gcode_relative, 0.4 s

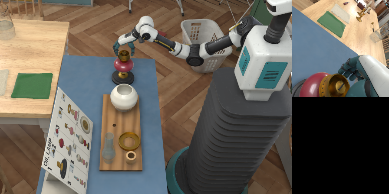R 589 -352 950, 0 -1 -100, 100 -7 0, 68, tips 15 5 124, 21 88 125, 4 88 125, -12 89 122, -27 90 108. Base. Camera 638 1062 2121, -10 -68 -73, -99 4 9

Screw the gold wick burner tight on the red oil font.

G91 G1 X0.5 Y0.2 Z0.3 A0.3 B0.0 C19.5 S36.7
M100 (thumb) -0.1 12.7 0.0
M100 (index) 0.0 -13.9 0.1
M100 (middle) 0.0 -13.0 0.1
M100 (ring) 0.0 -12.6 0.0
M100 (little) 0.0 -13.1 1.0
